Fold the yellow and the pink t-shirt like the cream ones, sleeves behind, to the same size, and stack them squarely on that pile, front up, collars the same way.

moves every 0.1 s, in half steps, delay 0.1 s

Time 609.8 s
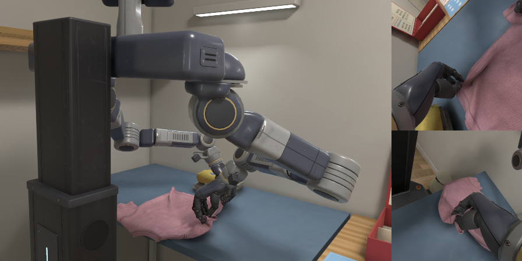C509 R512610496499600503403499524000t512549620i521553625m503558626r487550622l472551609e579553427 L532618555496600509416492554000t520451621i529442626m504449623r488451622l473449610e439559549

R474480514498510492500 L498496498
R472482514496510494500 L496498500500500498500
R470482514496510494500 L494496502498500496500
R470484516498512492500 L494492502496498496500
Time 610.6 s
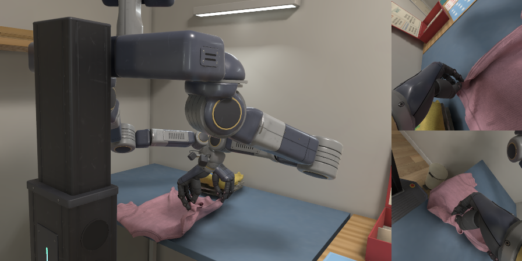C509 R499604504512599496409512539000t512549620i521553625m503558626r487550622l472551609e577546448 L530615557502600504415500553000t520451621i529442626m504449623r488451622l473449610e435561548

R466496518496514490500 L486492506494498490500
R466498518496514490500 L484492506492498490500
R466500518496512492500m501487494 L484496508492498488500
R466502518496512492500 L484498508492498488500
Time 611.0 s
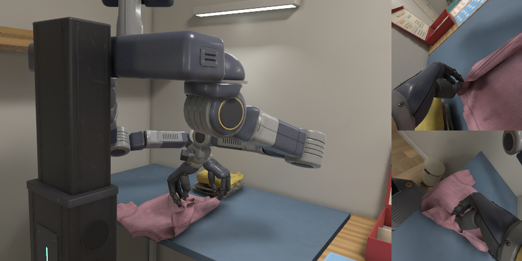C509 R492603508518598491414520548000t512549620i521553625m503558626r487550622l472551609e571545460 L527614558511599499415510551000t520451621i529442626m504449623r488451622l473449610e430564546

R468506518496512492500 L484498508492498488500
R470508516498512492500t507524487r500499500 L484500506494498488500
R472510514498510492500 L486500506494498488500
R474512514496510492500 L486500506492498490500
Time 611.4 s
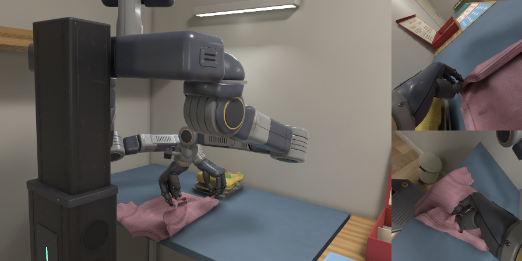C509 R486605512523596486420527554000t512549620i521553625m503557627r487549622l472551609e564545470 L524614560520598494415521549000t520451621i529442626m504449623r488451622l473449610e425568543

R476514512496510494500i498482492e470496532 L486504506492498490500
R478516510498508494500 L488504506494498490500
R482518508500506494500 L490506504496498492500
R484520506498506496500l500499500 L490506502496498494500
